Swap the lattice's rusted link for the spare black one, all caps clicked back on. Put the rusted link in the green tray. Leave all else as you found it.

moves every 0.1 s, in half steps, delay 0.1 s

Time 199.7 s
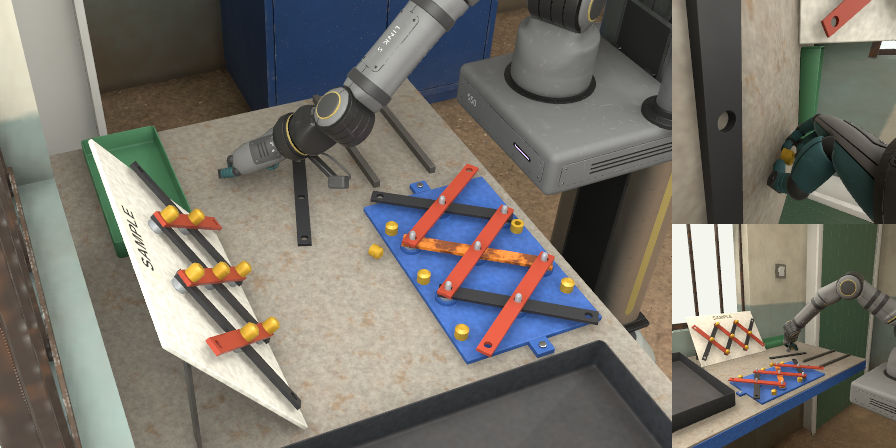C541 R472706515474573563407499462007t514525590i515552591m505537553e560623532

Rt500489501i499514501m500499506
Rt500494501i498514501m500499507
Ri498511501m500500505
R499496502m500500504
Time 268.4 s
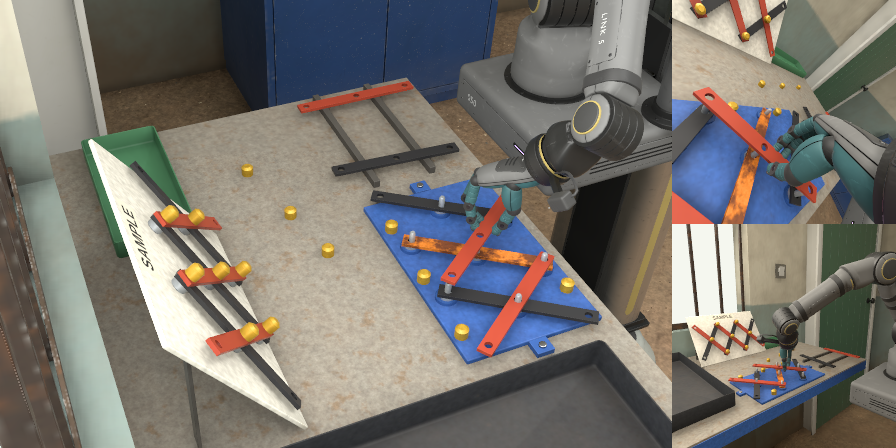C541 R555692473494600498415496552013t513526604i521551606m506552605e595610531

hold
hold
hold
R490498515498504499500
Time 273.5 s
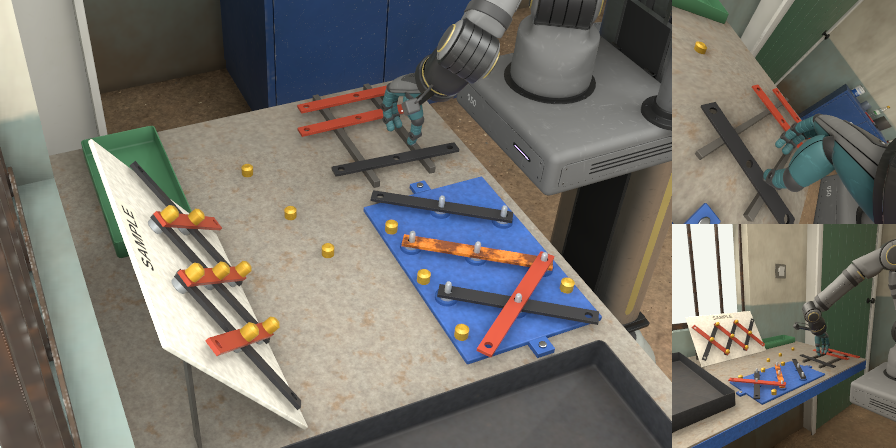C541 R533693518501600503446498584031t513517604i520561606m506561605e587601548

R565500360501474498500e522532431
R565500360502474496500
R564500362504474497500
R564500362503474499500
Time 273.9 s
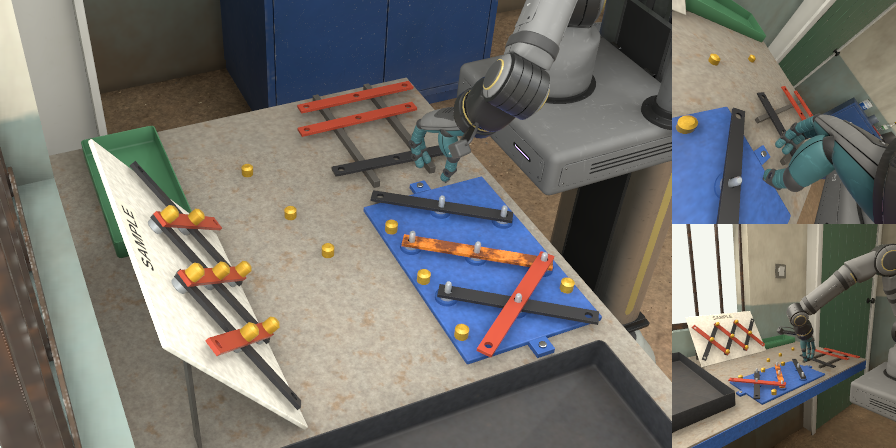C541 R542693497501600504435497576031t513517604i520561606m506561605e590606537

R564500362503474499500
R564500362501474498500
R565500360501474498500
R564500362502474496500
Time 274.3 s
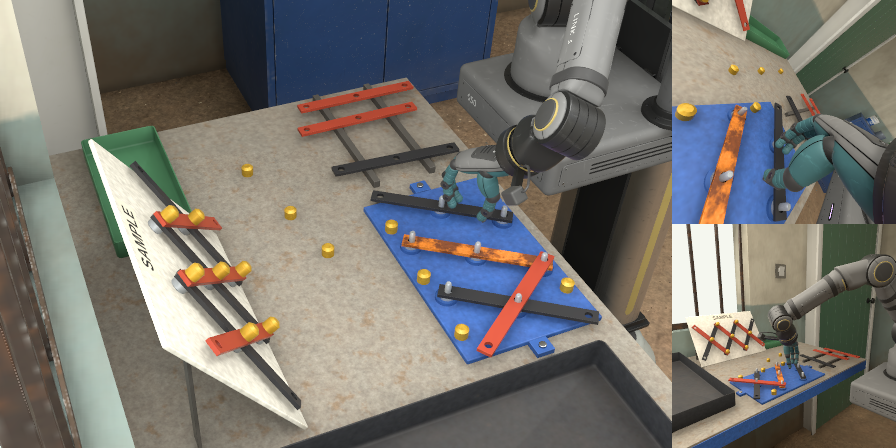C541 R552693475501600506425496566031t513517604i520561606m506561605e593615526

R563498364501476498500
R558504375501476498500
R550514391501480498500
R536524420501484498500
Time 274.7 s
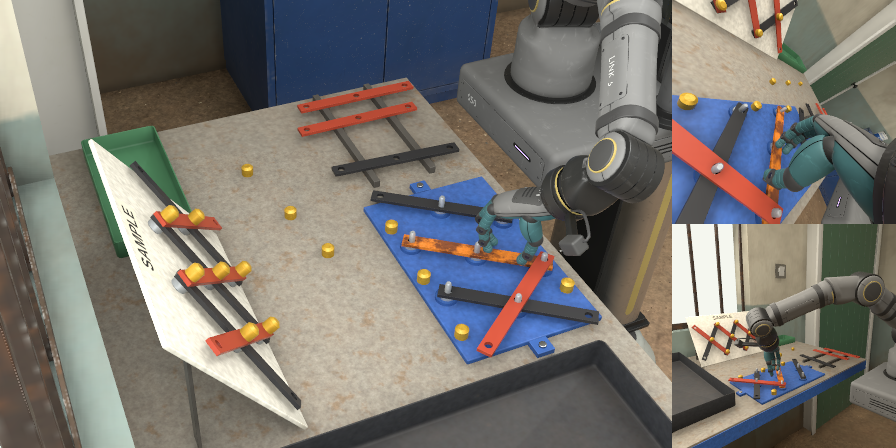C541 R561693456501600508417496556031t513517604i520561606m506561605e594629515

R522534450
R509532477
hold
hold
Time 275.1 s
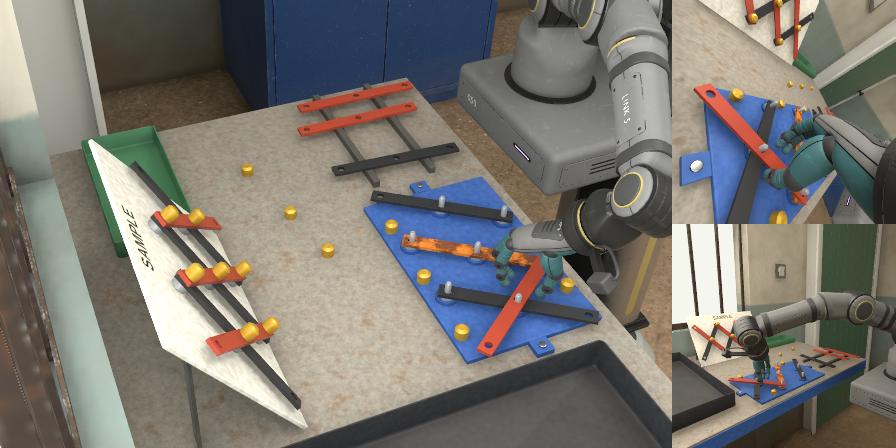C541 R564698449501600509415496553031t513517604i520561606m506561605e595638511

hold
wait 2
R500500500t500505500i500494500m500495500
R500502500
Ri500494499
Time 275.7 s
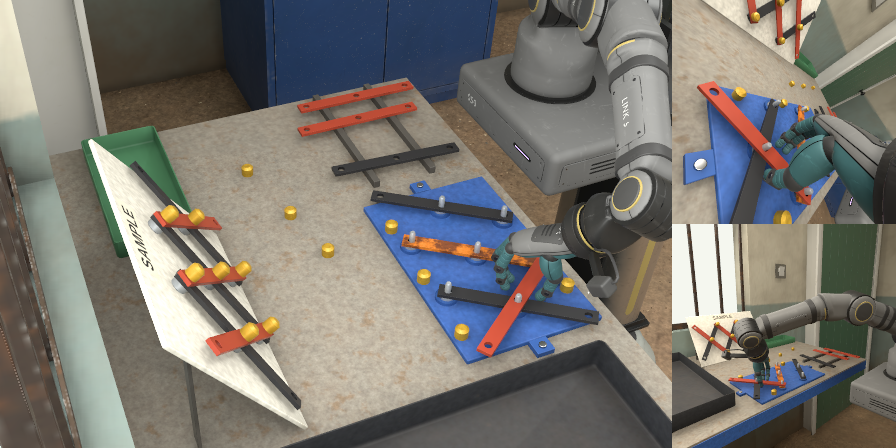C541 R564699449501600508415497553026t513519604i520558606m506559605e595638511

Rt500504500i500494499m500495500
Rt500503500i500495500m500495500
Rt500503500m500495500
Rt500499500i500501500m500495500
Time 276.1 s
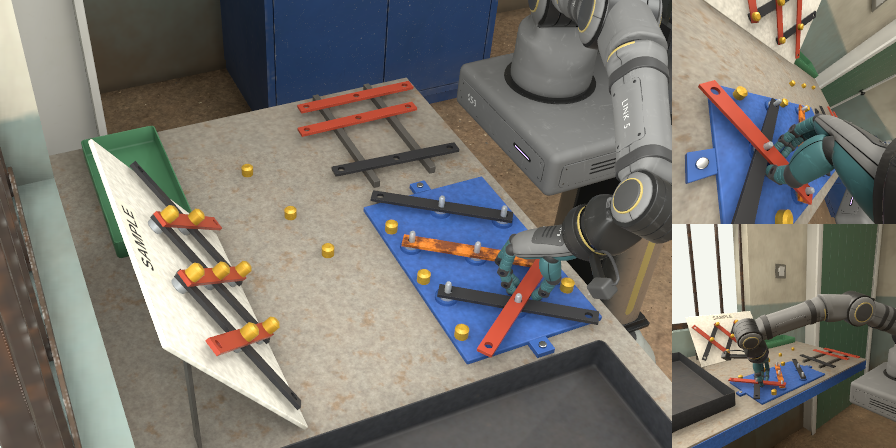C541 R564699449501600508415496553017t513523604i520553606m506553605e595639511

Rt500501500i500499500m499500500
Rt501510497i499494498m499496498
Rt502521494i498489497m499492496
Rt503526490i498487495m499489494
hold
Ri498486495m500488495
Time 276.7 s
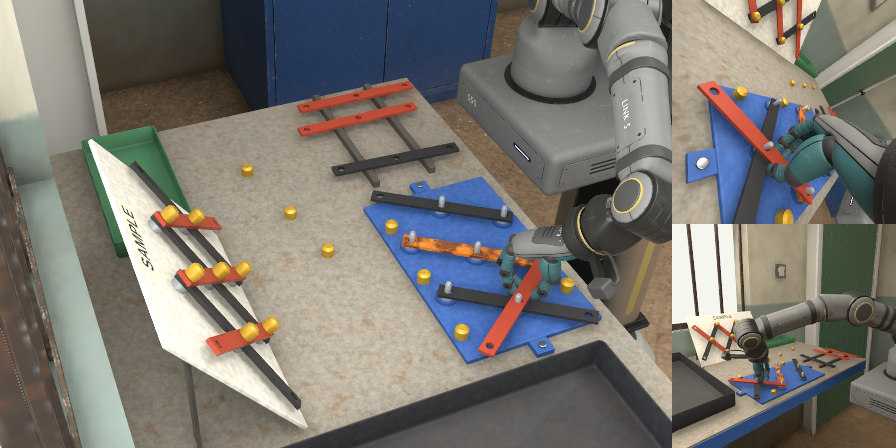C541 R564699449501600508415496553013t513525604i520551605m505551605e595639511

Rt502524490
Rt504524490
hold
hold
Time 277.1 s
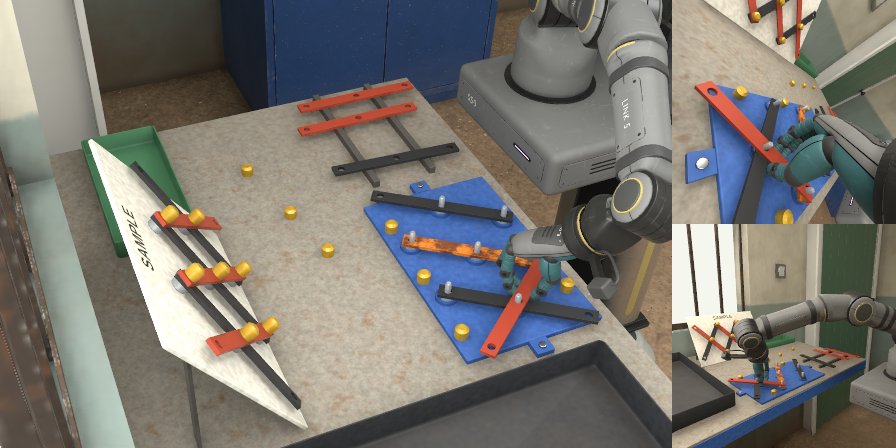C541 R564699449501600508415496553013t513525604i521551605m507551605e595639511

hold
hold
Rt502524491
hold
hold
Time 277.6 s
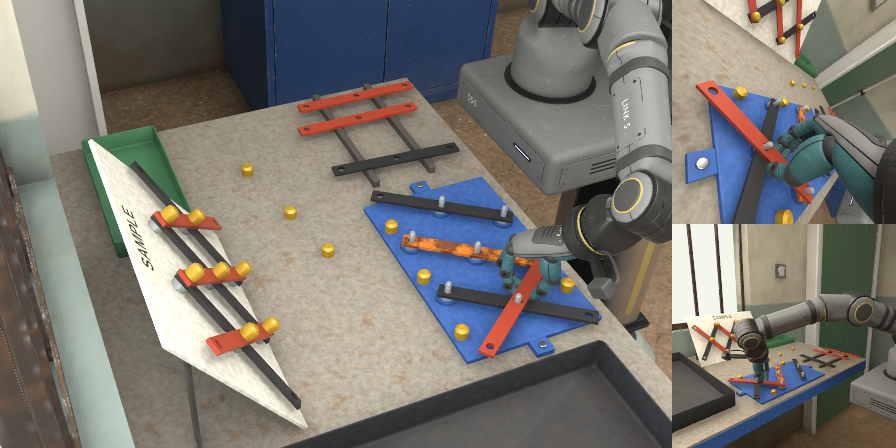C541 R564699449501600508415496553013t514525604i521551605m507551605e595639511

hold
hold
R499494502496500505500
R500488504489500508500
R500482504483500512500
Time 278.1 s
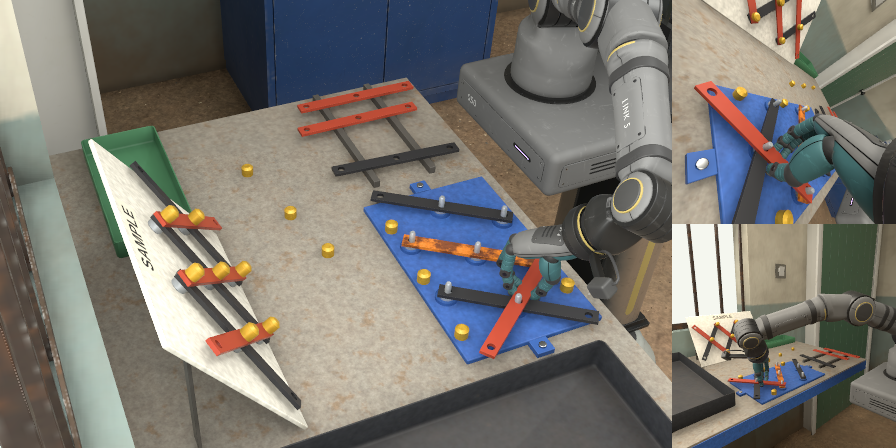C541 R564699449499600507415496553013t513525604i521550605m507551605e595637511

R502476505479500512500
R500472504
R500468504488500506500
R499466502
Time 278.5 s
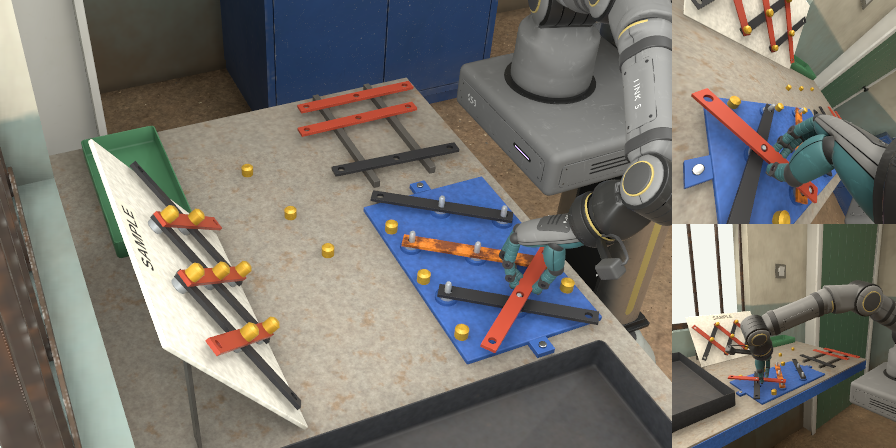C541 R564695449494600498415496553013t513525604i521550605m507551605e598630515

R499468502
R499474502
hold
hold
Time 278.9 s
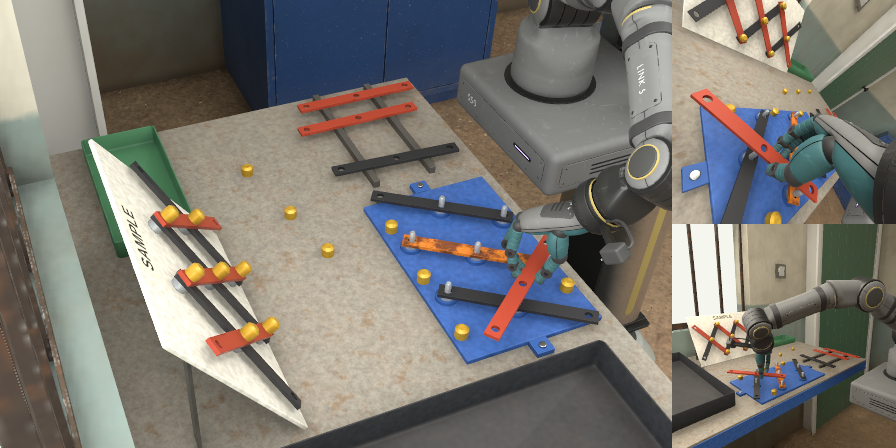C541 R564691449494600497415496553013t513525604i521550605m507551605e598628516

hold
hold
R490498515500502500500
R483498532500506500500
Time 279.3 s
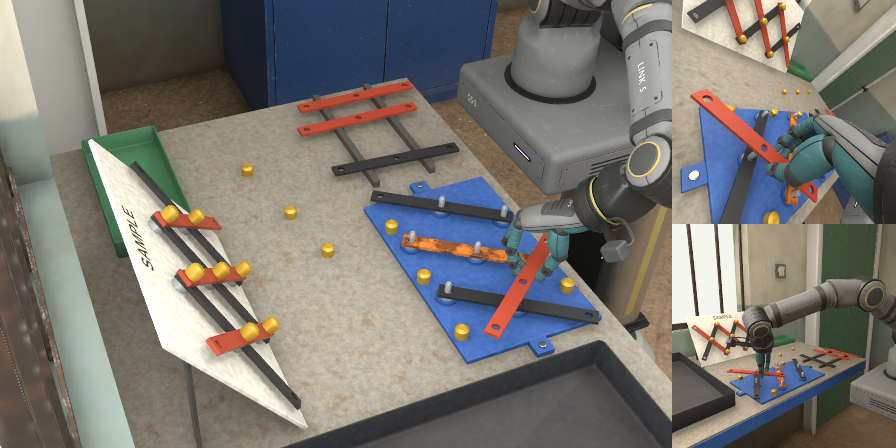C541 R564691450494600497416496553013t513525604i521550605m507551605e598628516

R471498557500512500500
R463498578501516498500
R452498599501520498500
R445498615502524496500
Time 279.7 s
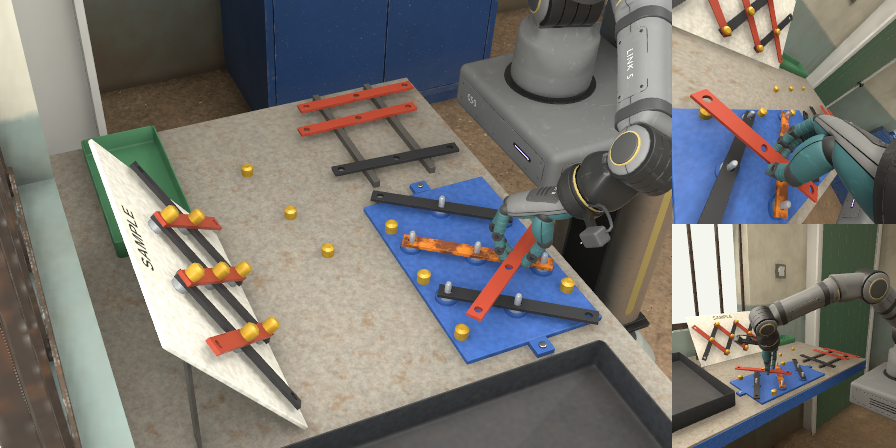C541 R560691459494600497419497559013t513525604i521550605m507551605e597621521

R439498628502528496500
R435498635500530496500
R434498637500530496500
R433498639499530497500
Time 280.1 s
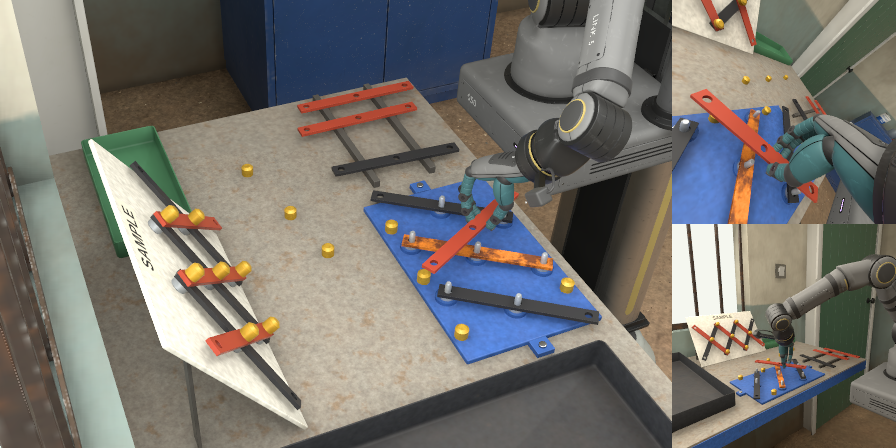C541 R550691479496600498429498570013t513525604i521550605m507551605e594611531

R435498640502530496500
R433498641502530496500
R435498640502530496500
R433498639502530496500
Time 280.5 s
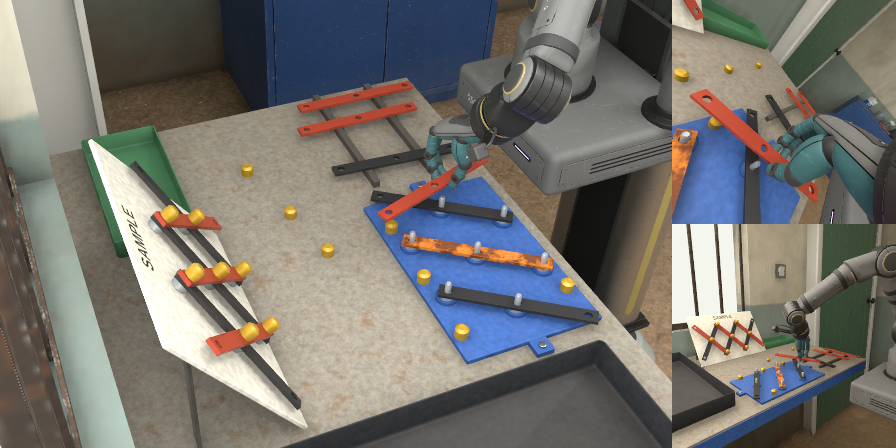C541 R541691499497600499440499580013t513525604i521550605m507551605e590604541

R433498639501530498500
R433498639501530498500
R435500635501528498500
R439506626502528496500
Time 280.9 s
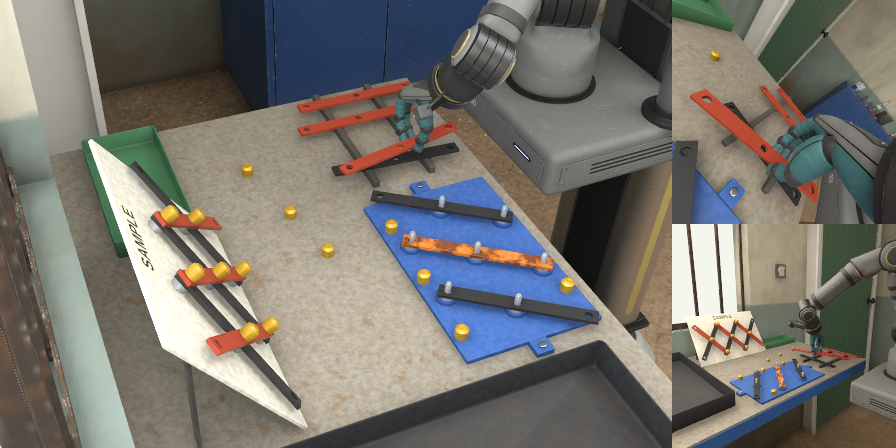C541 R531691520498600499454500589013t513525604i521550605m507551605e587600549

R454528596502524496500
R470550563501518498500
R485558531501512498500
R493552514
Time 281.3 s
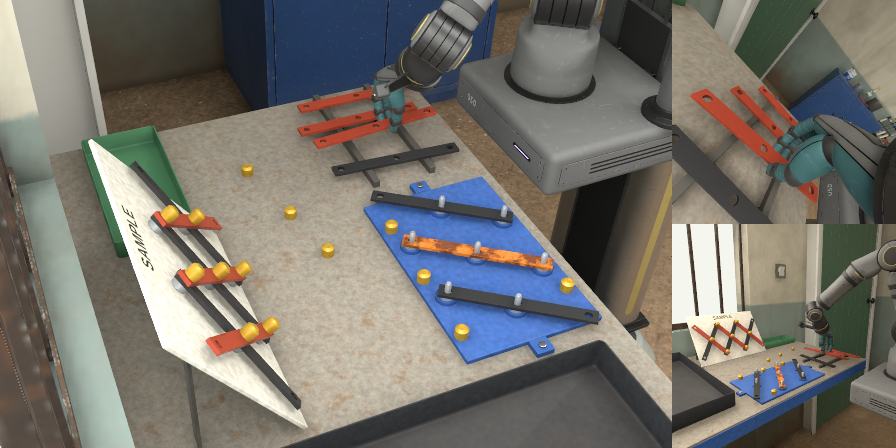C541 R525697532500600500464500593013t513525604i521550605m507551605e584601549

R497534505
hold
R499508502
hold
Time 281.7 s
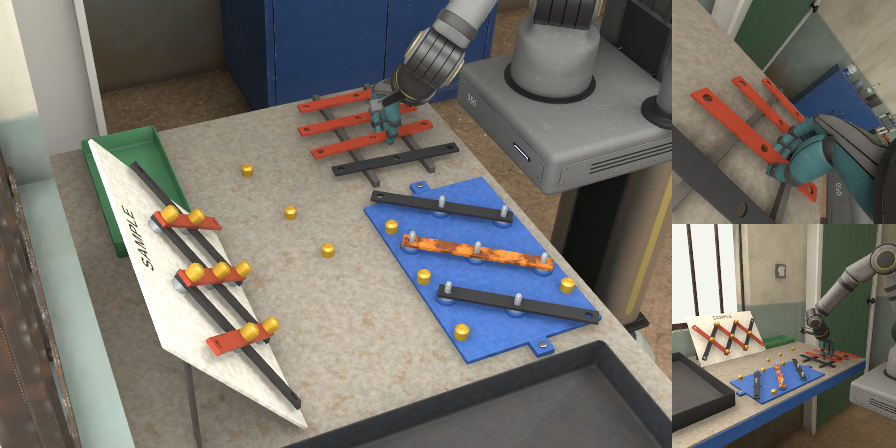C541 R525701533500600500465500594013t513525604i521550605m507551605e583602546

hold
hold
Rt503519494i498490496m499491496
Rt501506499i499497499m500497499
Rt500499500i500501500m500501500
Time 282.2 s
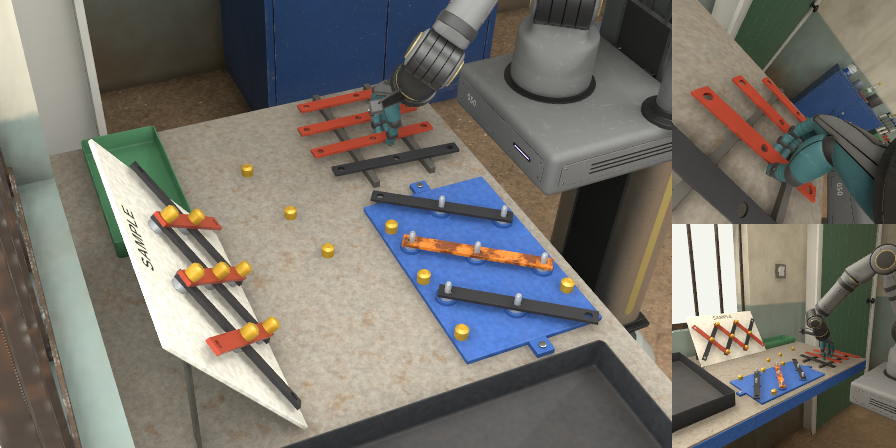C541 R525701533500600500465500594014t513524605i521550605m507551605e583602545

Ri500502500m500502500
Rt500499499i500502500m500502500
Rt500498500i500502500m500502500
Rt500495500i500506500m500505500
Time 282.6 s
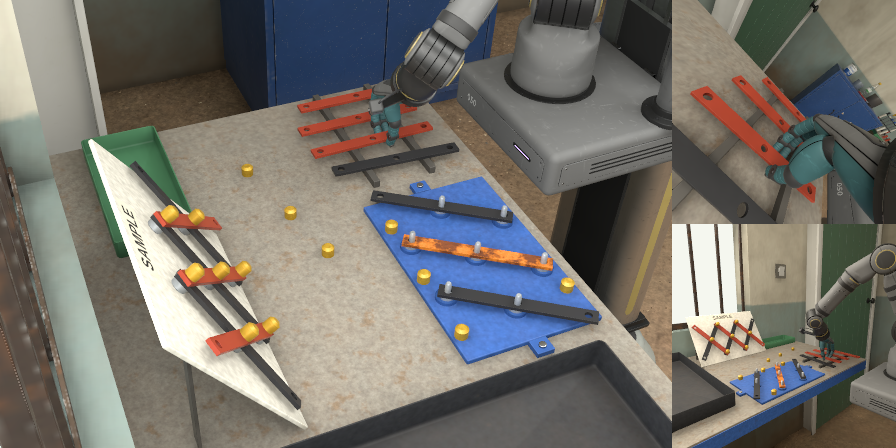C541 R525701533500600500465500594019t513522604i521553606m507553605e583602546

Rt500493500i500509500m499508500
Rt500496500
Ri499504500
Rm499502500
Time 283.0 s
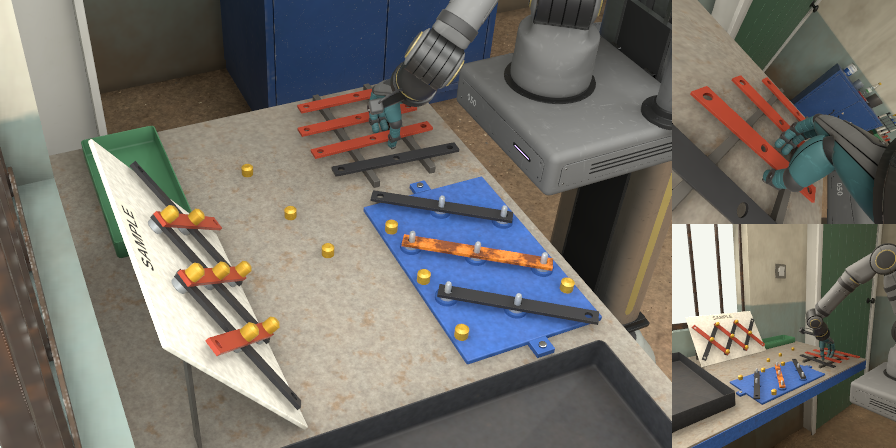C541 R525701533500600500465500594032t513516605i520561606m506561605e583602546

hold
R499496502
R499482502500496500500
R500464500500492500500
R500452496500478500500
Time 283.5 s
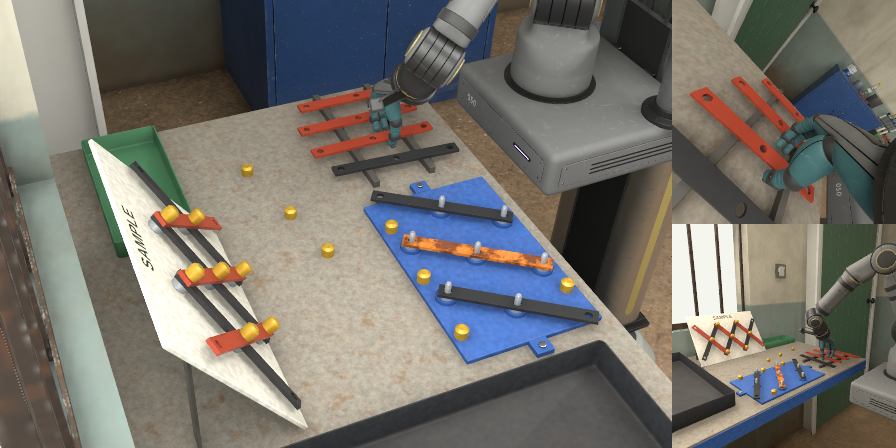C541 R525699533500600500463500593032t513516605i520561606m505562605e584602547

R500446491500464500500
R503454479500454500500
R506466465500448500500
R507480452500446500500
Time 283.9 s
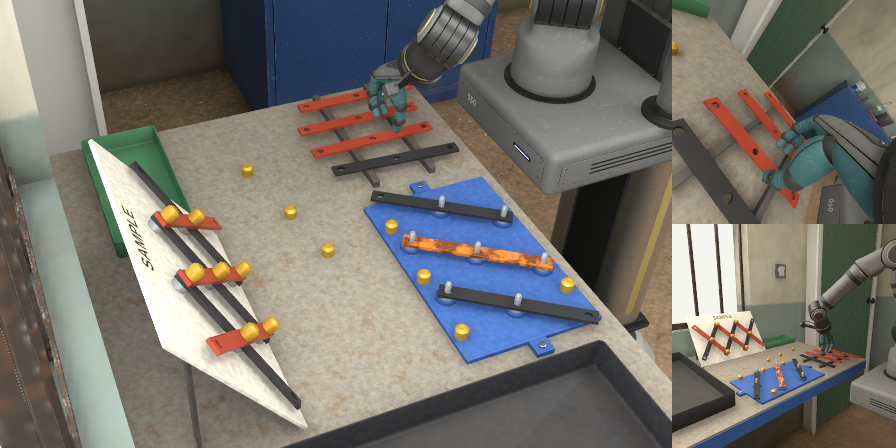C541 R525692531500600500446500584032t513516605i520561606m505562605e586598555

R508490446500446500500
R509496444500446500500
R512498443500446500500
R512500443500446500500
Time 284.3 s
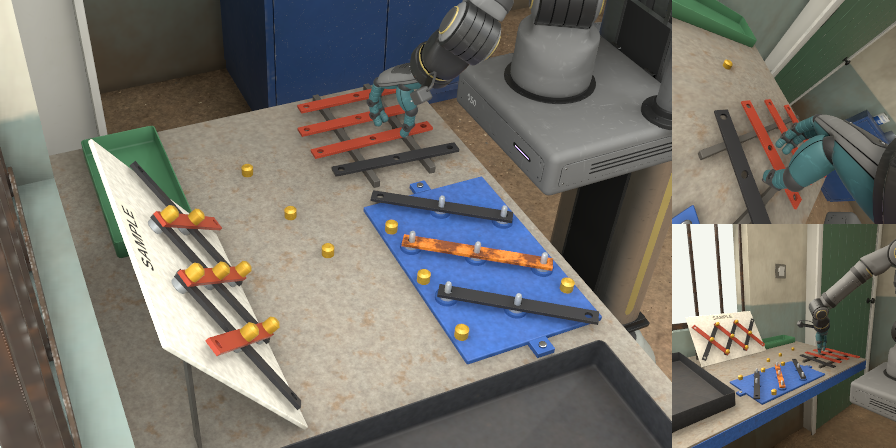C541 R527691522500600500424500565032t513516605i520561606m505562605e588598557

R512500443500446500500
R512500443500446500500
R513498444498446499500
R513498444498446499500
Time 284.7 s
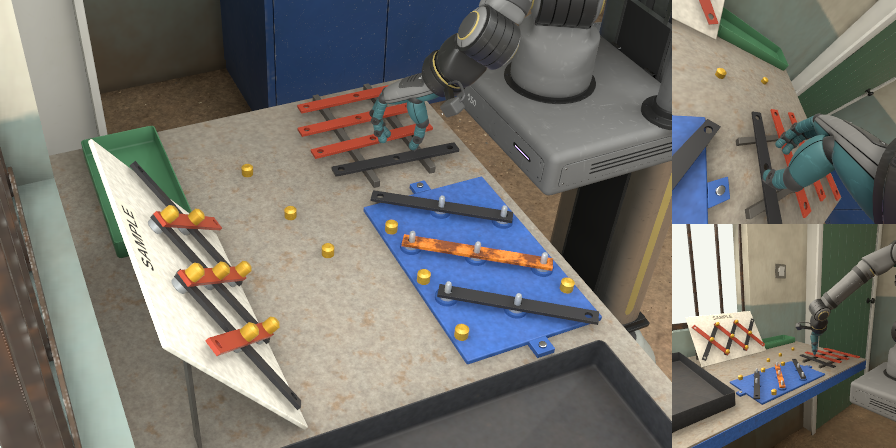C541 R529691514500600501409499541032t513516605i520561606m505562605e589597558

R515500445498446499500
R515500445500446500500
R517500446500446500500
R517500446500446500500
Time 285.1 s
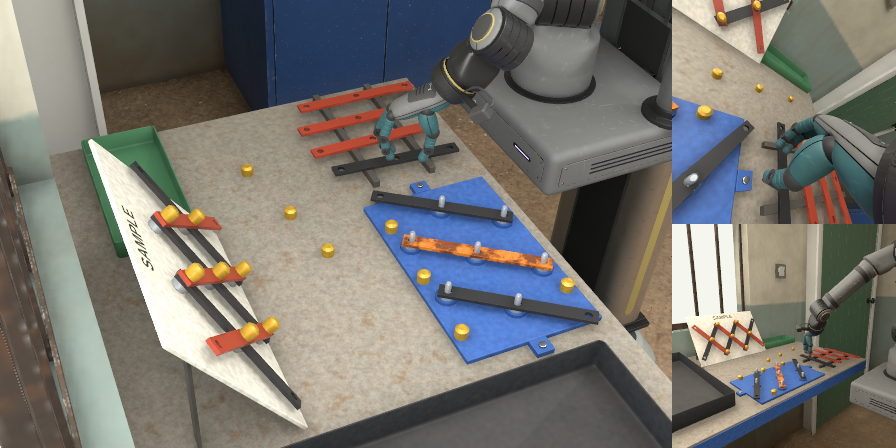C541 R531691505500600500401500514032t513516605i520561606m505562605e589597558

R519498447500446500500
R518500449500446500500
R520498450498446499500
R522500449498446499500
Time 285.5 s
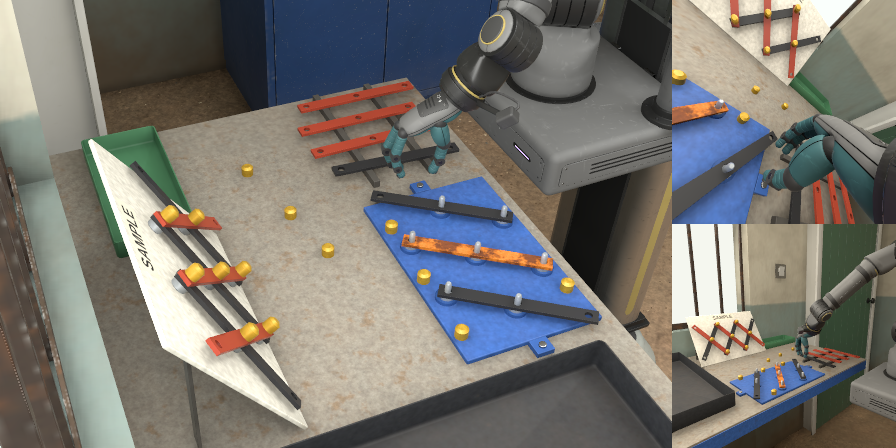C541 R534691497500600501401500486032t513516605i520561606m505562605e590597559

R522500449498446499500
R524500450500446500500
R524498450500446500500
R526498450500446500500
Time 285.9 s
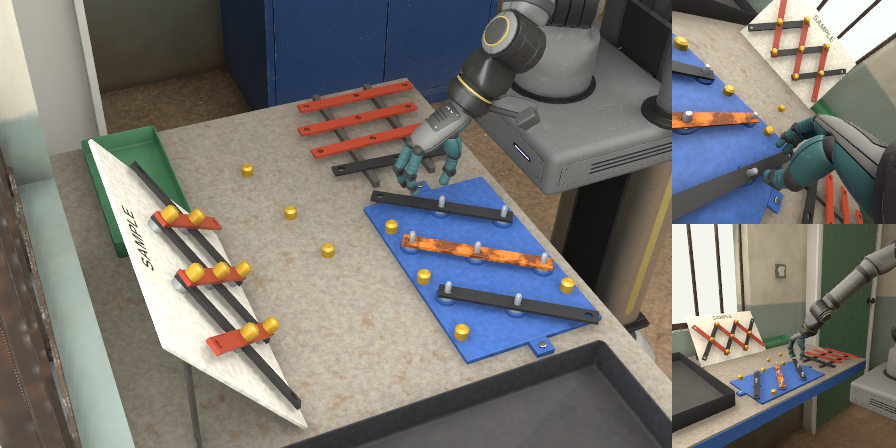C541 R538691489500600501409500459032t513516605i520561606m505562605e590597558

R528498451498446499500
R528500451498446499500
R528500451498446499500
R528500451500446500500
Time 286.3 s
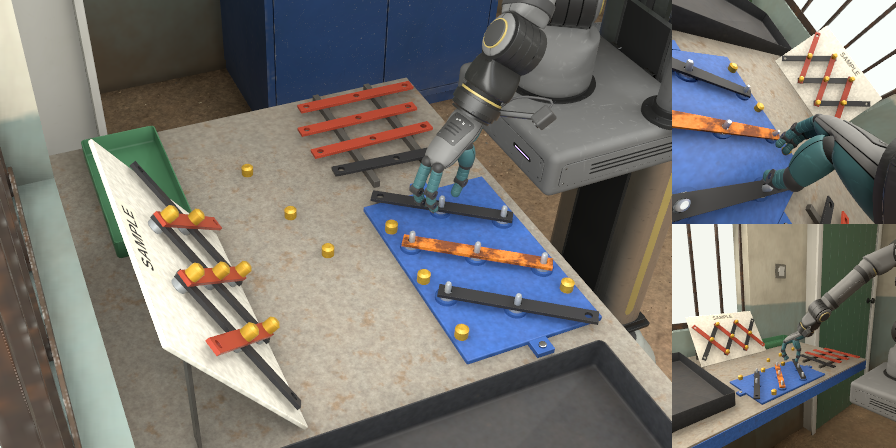C541 R542691482500600500424500435032t513516605i520561606m505562605e589598557

R530498452500446500500
R530498452500444500500
R531500453498444499500
R530502452498444499500
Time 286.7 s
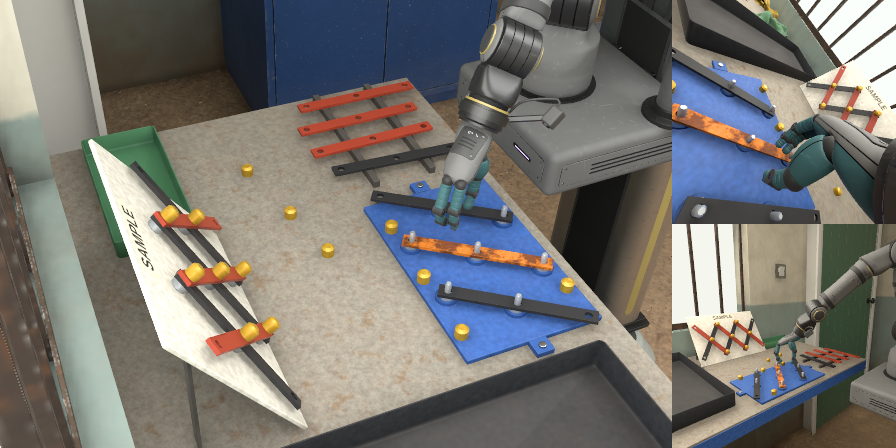C541 R547691474500600501445501416032t513516605i520561606m505562605e586598555

R530508457498446499500
R524524465500450500500
R517538475500454500500
R509546486498468499500
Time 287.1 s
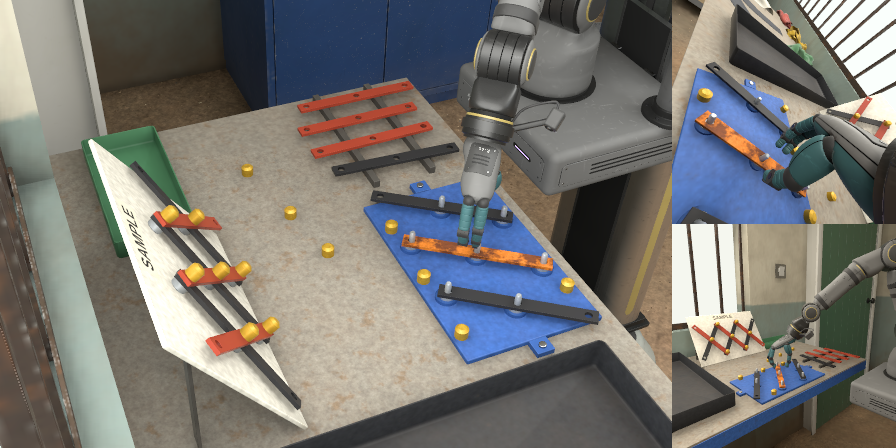C541 R551694468500600501470501405032t513516605i520561606m505562605e579600553

R503544493
R501532498498492499500
hold
hold
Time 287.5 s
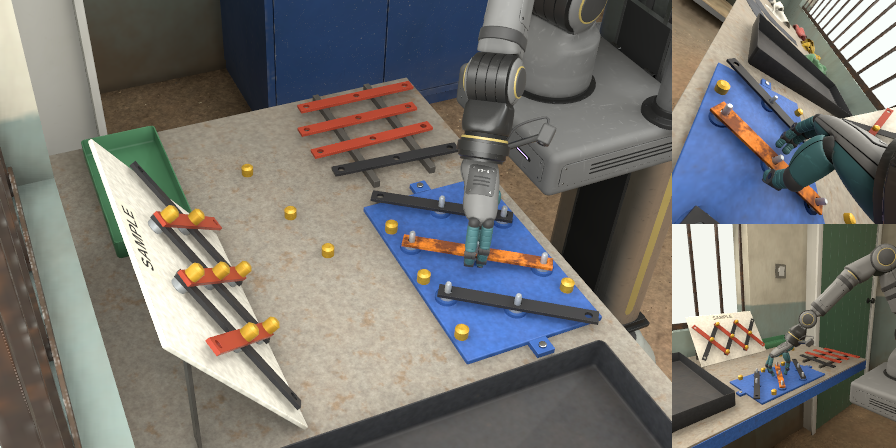C541 R552700467500600500477500403032t513516605i520561606m505562605e573603551

hold
hold
Rt500504500i500496500m500497500
R500500504t500506500i500494500m500495500
Ri500494500
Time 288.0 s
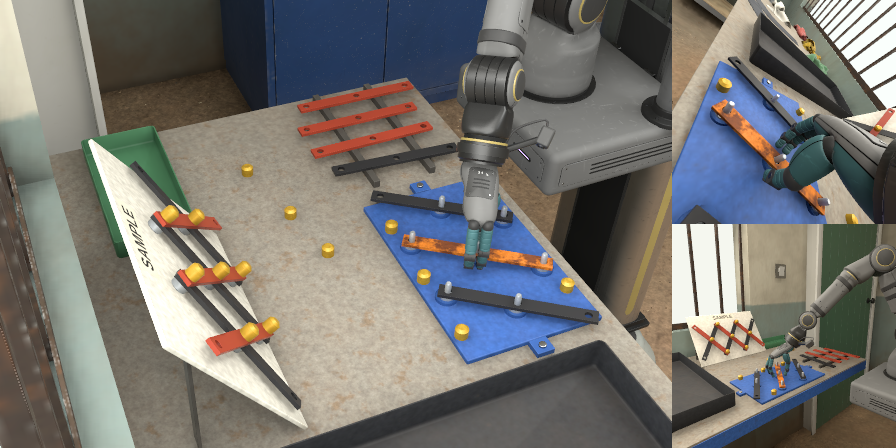C541 R552700467500600500478500403027t513519605i520558606m505560605e573603551

Rt500505500i500494500m500495500
R499498502t500505500i500494500m500495500
Ri500494500m500495500
Rt500502500i500499500m500499500
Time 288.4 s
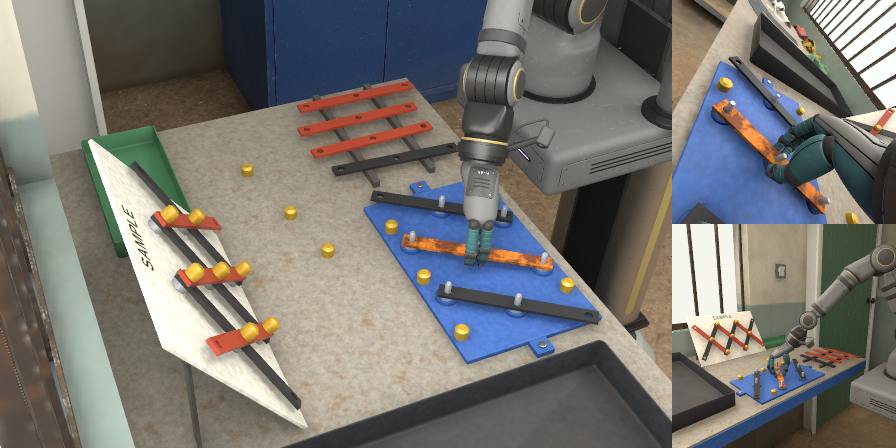C541 R552700467500600500478500403017t513524605i520553606m505555606e573603551

Rt500506498i499496498m500497498
R499500502t501513496i499493497m500494497
Rt501518494i499490496m500491496
Rt502516495
Ri498489497
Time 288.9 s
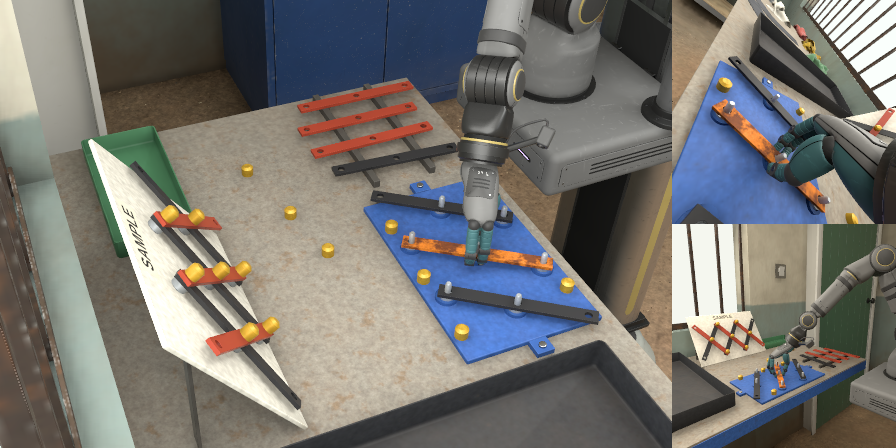C541 R552700467500600500477500403015t513526604i521553605m506555605e573603551

hold
hold
hold
Ri499491497m499491496
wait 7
R499494502
R499488502
R499480502
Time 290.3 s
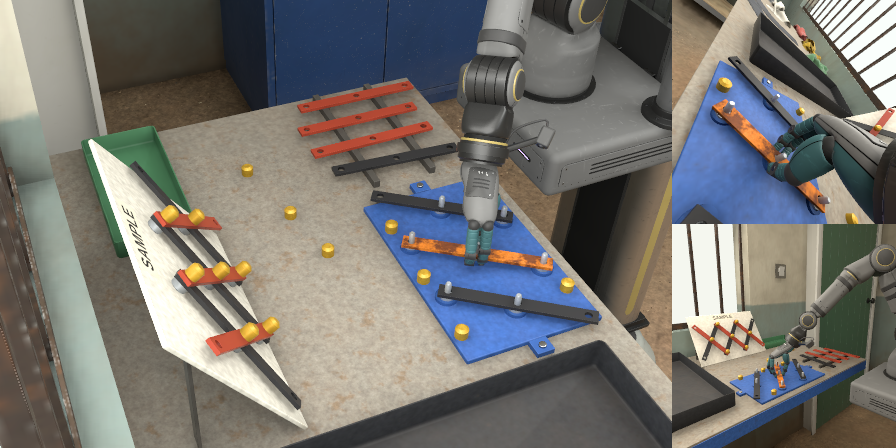C541 R552700467500600500477500403015t513526604i521553606m505555605e573603551

R499474502
R499470502
R499468502
R499468502
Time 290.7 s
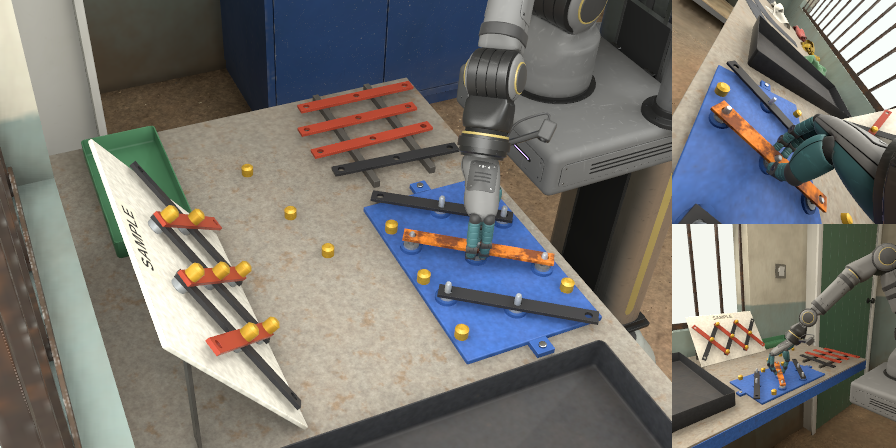C541 R552697467500600500478500403014t513526604i521553606m505553604e575602553

R499470502
R499478502
hold
R497492501
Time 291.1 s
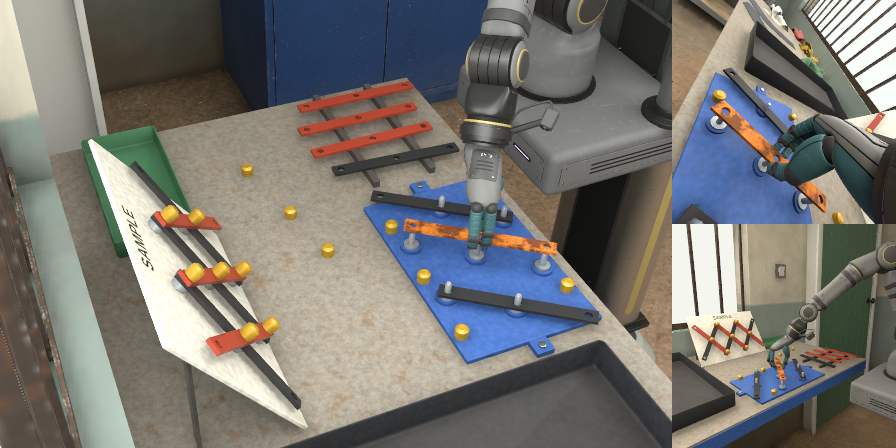C541 R552693468500600500478500403014t513526604i521552606m505553604e576601554

hold
hold
hold
R496482503
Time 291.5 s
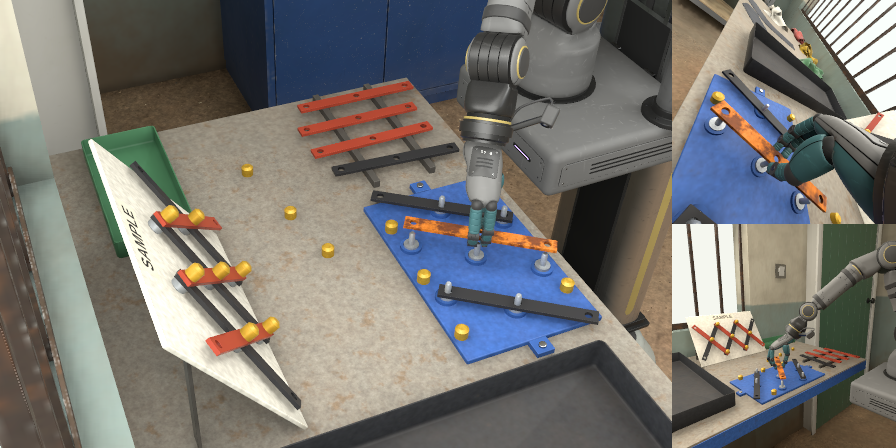C541 R552692467500600500478500403014t513526604i521552606m505553604e576601555

R490468506500502500500
R468460516497508501500
R441464527497514501500
R408476540496522503500
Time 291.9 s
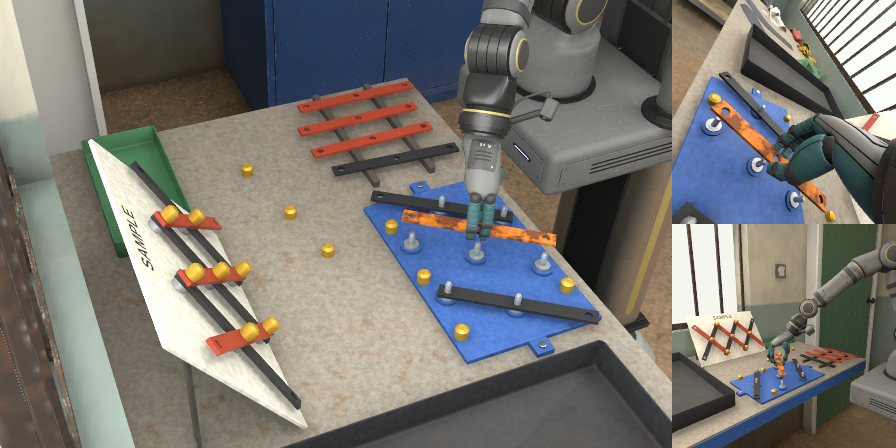C541 R550688468500600500476500403014t513526604i521552606m505553604e578600557

R384486553496528503500
R369494559496532503500
R361496564496534503500
R358498565496534503500
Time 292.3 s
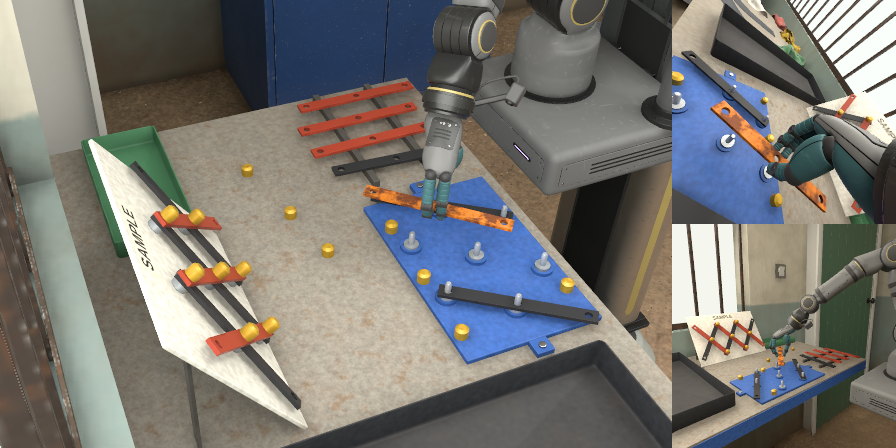C541 R533686476498600498463498407014t513526604i521552606m505553604e575600560

R358500565496536505500
R357498567496536505500
R360500566496534505500
R357498567496534505500
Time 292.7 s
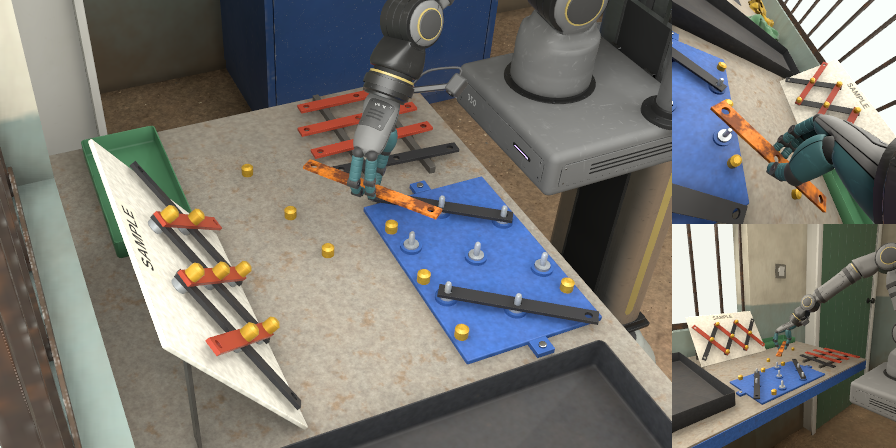C541 R512686485496600496446495416014t513526604i521552606m505553604e570601561

R357500567496534503500
R356498564496536505500
R355498561496536505500
R356498555496534505500
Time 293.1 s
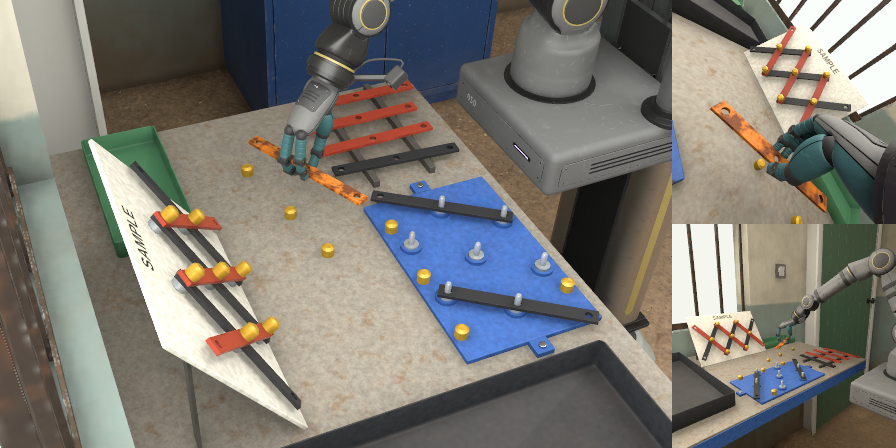C541 R490686495494600495432492427014t513526604i521552606m505553604e562605561

R353498547496534505500
R350498535498534504500
R349498523497536505500
R348498507497536505500
